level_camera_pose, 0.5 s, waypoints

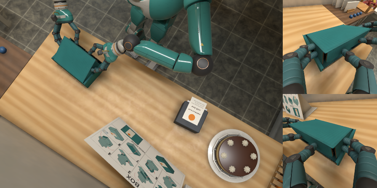R -358 993 474, 7 58 -81, -98 20 6, 64, tips 0 -41 146, 12 41 147, -12 39 147. L -237 996 379, -81 58 -11, -26 -19 95, 64, tips 0 39 145, 12 -45 146, -12 -41 147. Base. Camera 1105, -1 98 21, 100 1 0
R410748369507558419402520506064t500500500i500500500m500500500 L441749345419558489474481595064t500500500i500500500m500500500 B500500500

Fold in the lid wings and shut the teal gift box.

R411751369503562422401512505049t500501500i500489499 L441751346422561486473488596061i500506500
